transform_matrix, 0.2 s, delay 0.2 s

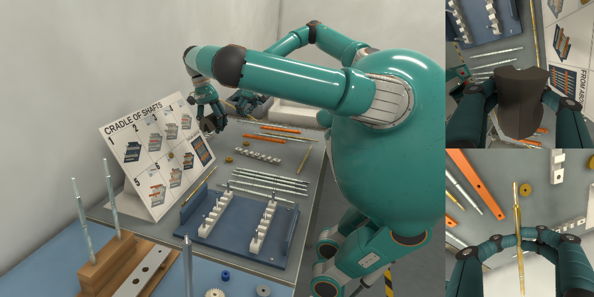R 517 -211 124, 26 2 -97, 36 93 12, 2, tips 0 -11 128, 12 8 130, -12 8 130. L 508 123 186, -29 1 -96, 93 -24 -29, 28, tips 0 26 146, 12 -19 147, -12 -19 147. Base. Camera 128 961 554, 35 -83 -43, -92 -39 1
right matrix: -0.897 0.359 0.260 0.517 0.377 0.926 0.023 -0.211 -0.233 0.118 -0.965 0.124; gripper: 0.002; thumb: 0.000 -0.011 0.128; index: 0.012 0.008 0.130; middle: -0.012 0.008 0.130
left matrix: 0.236 0.927 -0.291 0.508 0.970 -0.243 0.011 0.123 -0.060 -0.285 -0.957 0.186; gripper: 0.028; thumb: 0.000 0.026 0.146; index: 0.012 -0.019 0.147; middle: -0.012 -0.019 0.147
base: 0.000 0.000 0.000

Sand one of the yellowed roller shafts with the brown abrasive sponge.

right matrix: -0.856 -0.336 0.392 0.492 -0.351 0.936 0.034 -0.194 -0.379 -0.109 -0.919 0.125; gripper: 0.000; thumb: 0.000 0.005 0.117; index: 0.012 -0.006 0.121; middle: -0.012 -0.006 0.121
left matrix: 0.003 0.917 -0.399 0.494 1.000 -0.001 0.005 0.097 0.004 -0.399 -0.917 0.179; gripper: 0.024; thumb: 0.000 0.023 0.145; index: 0.012 -0.018 0.147; middle: -0.012 -0.016 0.146
